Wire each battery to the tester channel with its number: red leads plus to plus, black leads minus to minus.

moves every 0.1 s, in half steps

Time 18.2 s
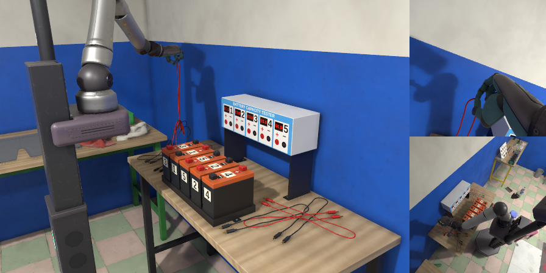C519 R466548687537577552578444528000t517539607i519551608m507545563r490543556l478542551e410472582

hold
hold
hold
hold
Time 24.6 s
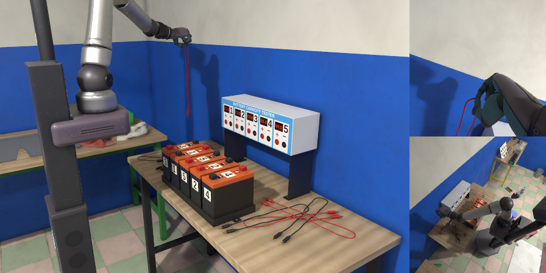C519 R477528682537577552578444528000t518539607i519551608m507545563r490543556l478542551e412467570

R506498507483498515500
R512496518476496520500
R516498529477494523500
R517506537483494519500
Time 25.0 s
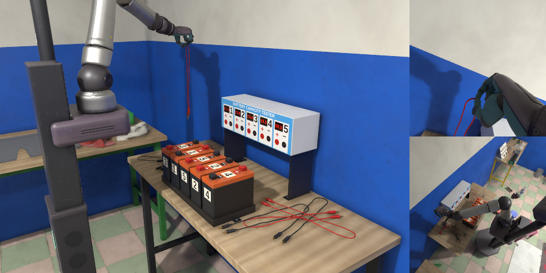C519 R479528686528586543582455535000t518539607i519551608m507545563r490543556l478542551e415467571

R519520543490496518500
R521546543497496512500
R523574544501496509500e524538562
R523604544503496508500e517546572
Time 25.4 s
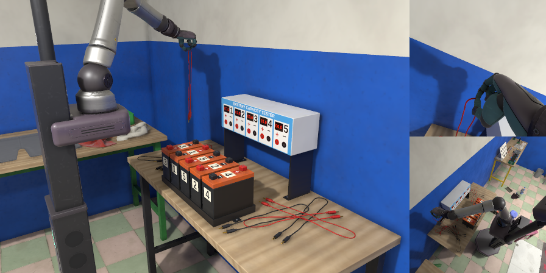C519 R482534692522588541584462538000t518539607i519551608m507545563r490543556l478542551e420472578

R523624544505498509500e514556580
R521636543502498510500e520564582
R521642542500498511500e523572584
R518640536501500507500
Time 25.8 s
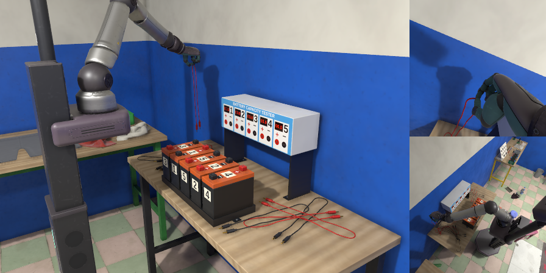C519 R485555700517589542586466538000t518539607i519551608m507545563r490543556l478542551e423481591

R512636527505500504500
R506622516
R500604504502500501500
R498582495497500501500e479548545
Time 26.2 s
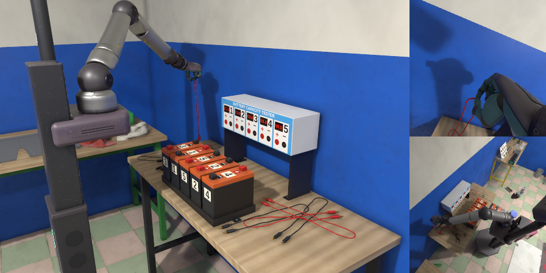C519 R486575704515589543586467538000t518539607i519551608m507545563r490543556l478542551e421491602

R496564490495500502500e489534530
R493548486494500504500
R492536483491500505500
R491532481491500505500
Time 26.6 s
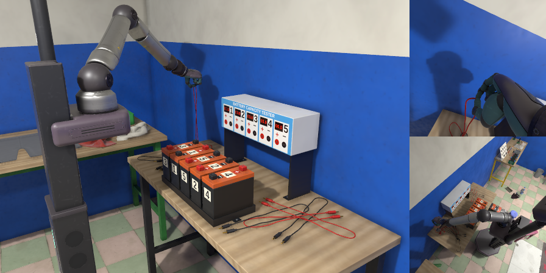C519 R485585702513591540587470539000t518539607i519551608m507545563r490543556l478542551e419495606

R491528481489500506500
R491528479489500506500
R489526480489500506500
R488528477489500506500
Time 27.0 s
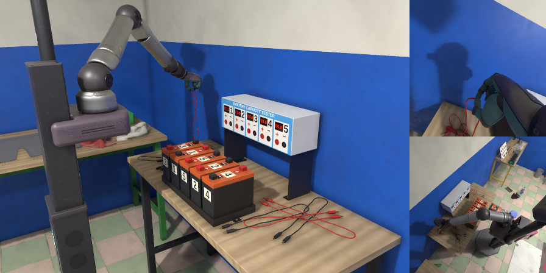C519 R484589700511593535588474541000t518539607i519551608m507545563r490543556l478542551e423495605

R485528470489500506500
R476532455489500506500
R467536438489500506500
R454546418489500506500e458482497
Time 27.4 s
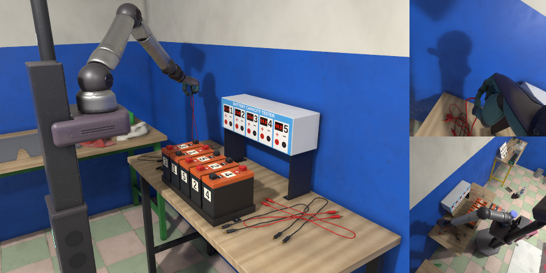C519 R481595693508596529589480542000t518539607i519551608m507545563r490543556l478542551e424494604

R445556403489500506500
R439570392489500506500
R437582387487500505500
R436594384487500505500
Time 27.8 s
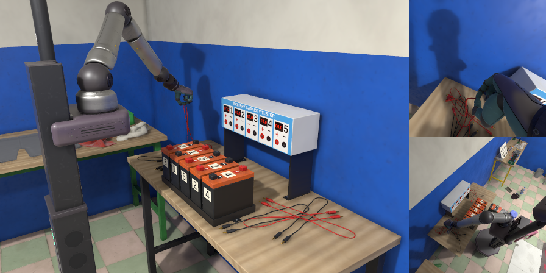C519 R471606677505597523589485543000t518539607i519551608m507545563r490543556l478542551e413492604

R437604382489502506500
R437616382489500506500
R436624384489500506500
R435630388489500506500
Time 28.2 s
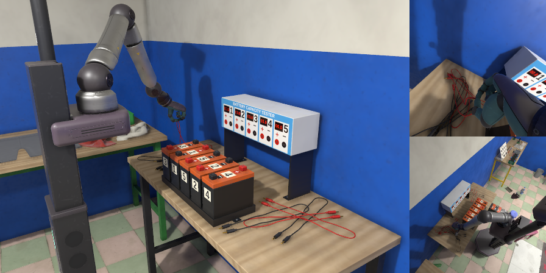C519 R462624658502599516590491544000t518539607i519551608m507545563r490543556l478542551e417494606

R435636388489500506500
R435644388491500507500
R435650388491500507500
R435658388491500507500
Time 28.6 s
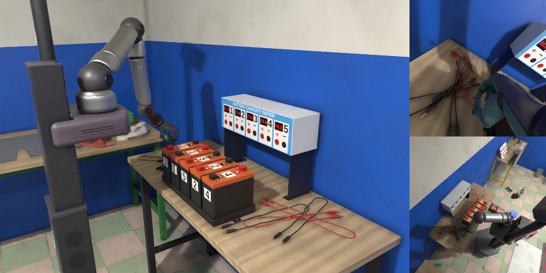C519 R453647641499599510590496544000t518539607i519551608m507545563r490543556l478542551e424507612

R435660388491500505500
R441648397494500504500
R450628412497500503500
R464594435
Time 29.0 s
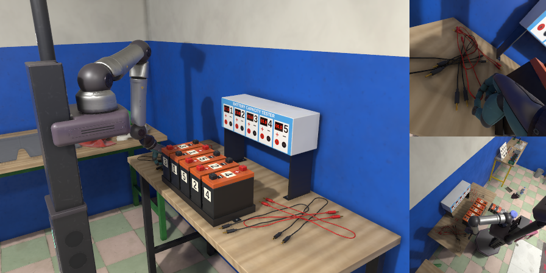C519 R444669626497600507590499544000t518539607i519551608m507545563r490543556l478542551e428530619

R477562456
R487532475
hold
hold
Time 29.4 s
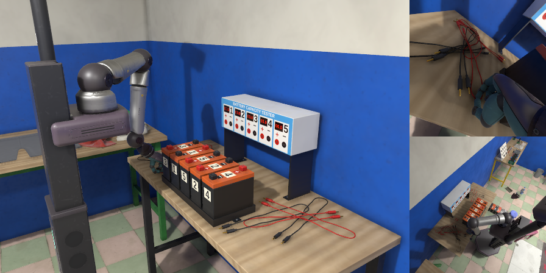C519 R442675622497600507590500544000t518539607i519551608m507545563r490543556l478542551e429539621

hold
hold
hold
hold
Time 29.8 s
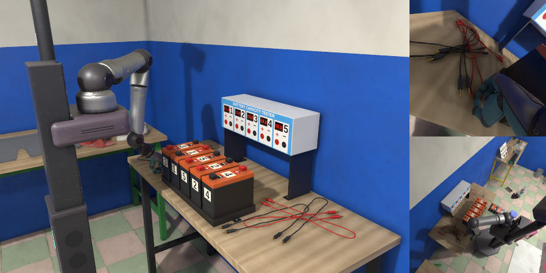C519 R442675622497600507590500544000t518539607i519551608m507545563r490543556l478542551e429539621

hold
Rt501510494i502492494m500500502r500499501l500500501
Rt500502497i500501497m500500504r500499502l500500503
Rt500495499i499509499m500500507r500496506l500499505
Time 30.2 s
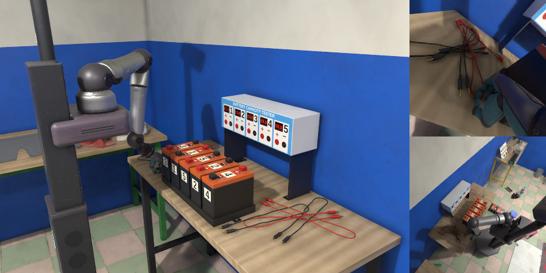C519 R442675622497600507590500544000t517539606i519553607m507545565r490542557l478542553e429539621

Rt500492500i499511500m499499509r500498506l501498507
Rt500492501i498510501l501498505
Rt500496501i499505501m500499504r500500502
Ri500501501m500500502r500500502l500500501
Rr500500502l500500501
Ri500499500r500500502
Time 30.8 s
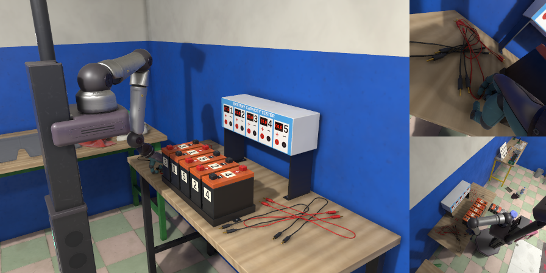C519 R442675622497600507590500544007t517531606i518563608m506543574r490540564l478540559e429539621

Rr500500502
R499494497
R499484497
R499458497
R499428497
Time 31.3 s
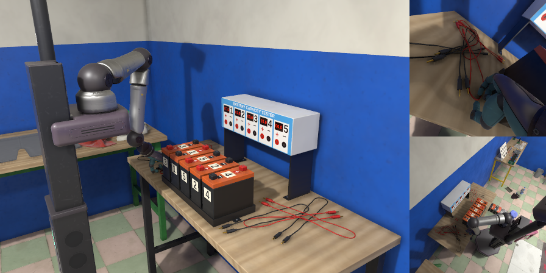C519 R442673622497600507590500544007t517531606i518563608m506543574r490540566l478540559e429537620

R499428497
R499448497
hold
hold
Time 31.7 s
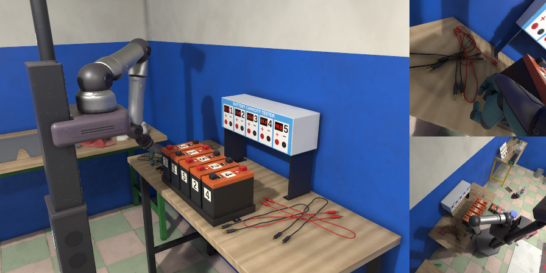C519 R442665622497600507590500544007t517531606i518563608m506543574r490540566l478540559e429528619

hold
hold
R504488502500504500500t500498500i500502500
R508476508499508497500t500497500i500503500
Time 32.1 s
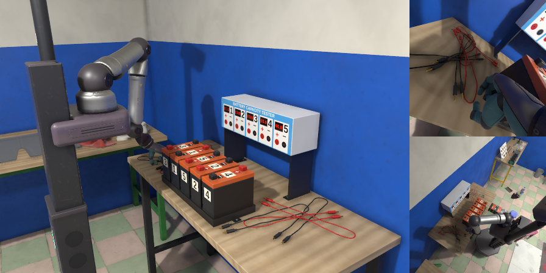C519 R442664622497600507590500543009t517530606i518564608m506544574r490540566l478540559e428527619

R525472524500518496500
R543476538499524493500
R558484553499528493500
R565490558499528493500
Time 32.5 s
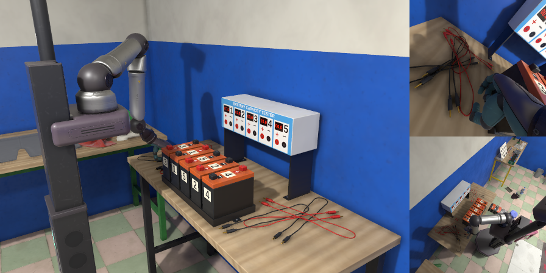C519 R449660628501600506595497532011t517528606i518566608m506544574r490540566l478540559e426523618

R557494550500522496500
R545496538501516498500
R527496522
hold
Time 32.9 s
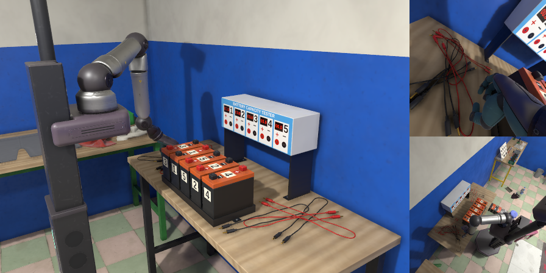C519 R455660634503600506597496524011t517528606i518566608m506544574r490540566l478540559e426522618

R506498502
hold
hold
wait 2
B502503500
